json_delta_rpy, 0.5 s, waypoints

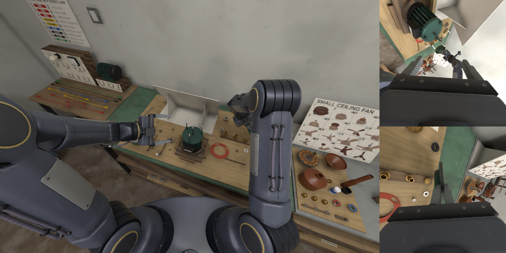R 547 -346 164, 7 -58 -82, 5 -81 58, 8. L 421 99 301, 42 -78 -47, 70 -5 72, 100. Base. Head 0 52. Camera 49 0 792, 62 0 -79, 0 -100 0

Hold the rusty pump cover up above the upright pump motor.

{"right": {"position": {"x": -30.0, "y": 100.0, "z": 70.0}, "rotation": {"roll": 10.3, "pitch": -2.3, "yaw": 5.5}, "grip": 0.06}, "left": {"position": {"x": 22.0, "y": -44.0, "z": 2.0}, "rotation": {"roll": -33.2, "pitch": 18.2, "yaw": -2.8}}, "base": {"forward": 0.1, "left": 0.0, "turn_left": 0.0}}
